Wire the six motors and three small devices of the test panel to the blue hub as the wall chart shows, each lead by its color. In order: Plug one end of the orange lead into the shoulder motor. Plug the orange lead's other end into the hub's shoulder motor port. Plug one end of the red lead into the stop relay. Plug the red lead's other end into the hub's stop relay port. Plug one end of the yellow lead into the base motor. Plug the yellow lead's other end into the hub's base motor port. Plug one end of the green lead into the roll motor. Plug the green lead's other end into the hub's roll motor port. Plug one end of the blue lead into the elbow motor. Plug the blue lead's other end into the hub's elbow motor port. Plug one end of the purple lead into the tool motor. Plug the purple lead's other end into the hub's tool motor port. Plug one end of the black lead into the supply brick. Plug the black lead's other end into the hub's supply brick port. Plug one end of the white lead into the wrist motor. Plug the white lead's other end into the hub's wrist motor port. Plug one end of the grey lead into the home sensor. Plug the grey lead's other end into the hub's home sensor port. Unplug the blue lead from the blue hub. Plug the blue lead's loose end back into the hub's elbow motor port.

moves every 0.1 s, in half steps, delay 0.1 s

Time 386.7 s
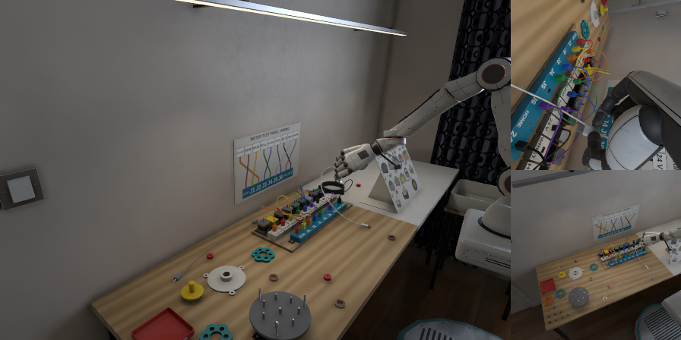C520 R596625585458572556420499440001t525550655i527581657m509564589r485561579l469560572e694506512

R488540541521500515500
R474558558516500510500
R461572568509500506500
R465574558
R478566540
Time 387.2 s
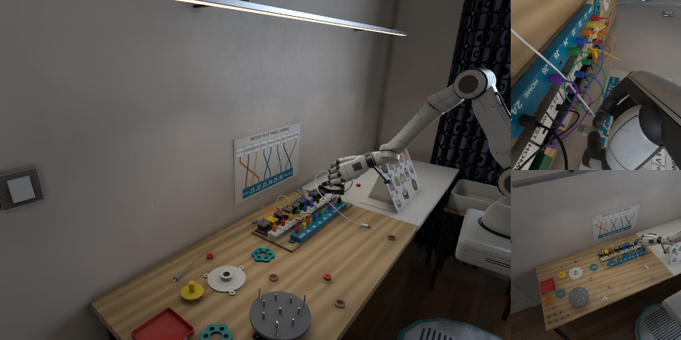C520 R589638599450556566420500440001t525550655i526581657m509564589r485561579l469560572e684517527

R490546521
R496532513
R499514504
Rt501511495i502489495
Rt501507497i501493497
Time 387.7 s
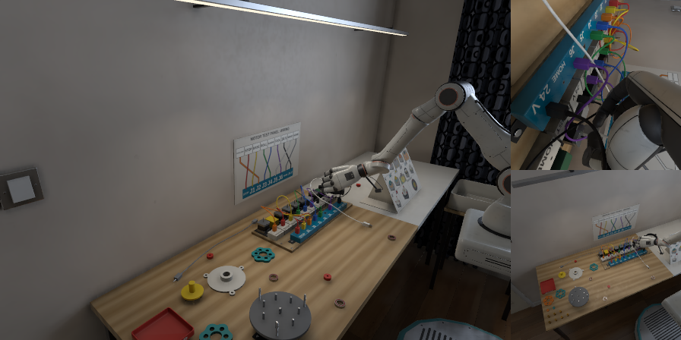C520 R585650606450555566420500440002t525550655i526581657m509564589r485561579l469560572e678527536

hold
hold
R501500499
hold
R499506501500496503500
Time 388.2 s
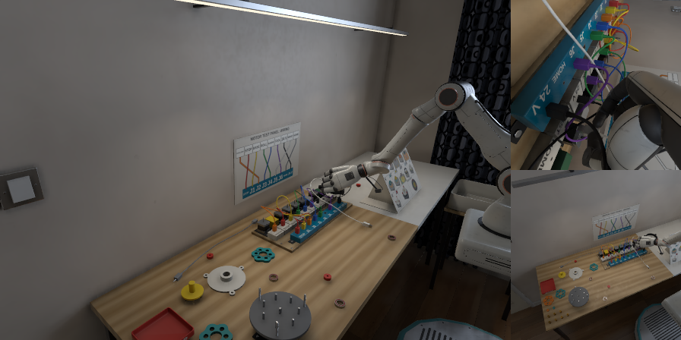C520 R585650606450556566420500440002t525549655i526580657m509564589r485561579l469560572e678527536

R497514503497492506500
R497520506496490504500t500509496i501492496
R499522504497492503500
R500520500499496504500i502491495
R501514499500498503500t502511495i502489494
